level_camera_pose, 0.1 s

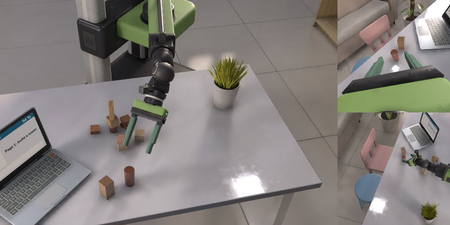R -76 998 901, -31 62 -72, -92 0 40, 71. Camera 1622, 2 68 73, 100 -3 0
R481750475469562428408500540071

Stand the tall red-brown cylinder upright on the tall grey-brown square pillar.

R481756475
